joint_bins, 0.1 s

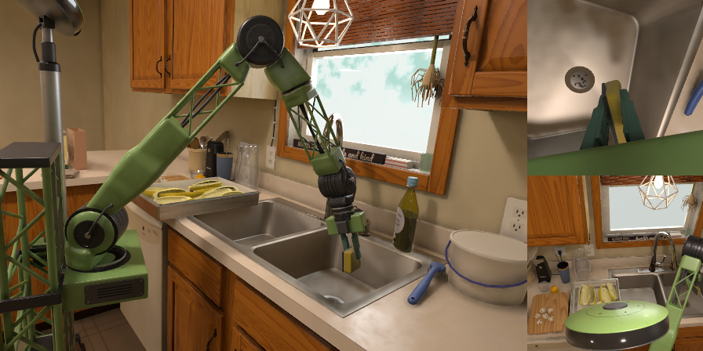R joints 19 35 116 -46 19 -12, 763 -296 923, 17 -30 -94, 56 -76 34, 17. Torso joints 613. Base. Camera 75 -1065 1374, 42 88 -21, 91 -41 6

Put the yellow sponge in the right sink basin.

128 136 120 152 127 97 36 128 128 128 128
